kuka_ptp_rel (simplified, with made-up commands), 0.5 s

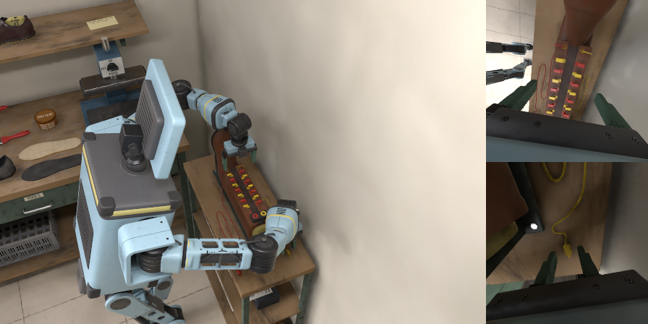R joints 98 21 -106 72 80 -78 140, 552 -183 32, 0 -20 -98, 100 7 -1, 40. L joints 112 33 -89 101 95 -93 -22, 473 131 249, 0 -1 -100, 100 -1 0, 110. Torso joints 472. Base. Camera -12 -1066 1617, 27 64 -73, 92 -38 0

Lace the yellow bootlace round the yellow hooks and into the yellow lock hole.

R: PTP_REL {A1 -0.70, A2 -0.65, A3 -0.02, A4 -1.11, A5 -0.26, A6 0.38, A7 0.02}
R: GRIP(27.7)
L: PTP_REL {A1 -0.20, A2 -0.06, A3 -0.07, A4 -0.15, A5 -0.17, A6 0.14, A7 -0.11}
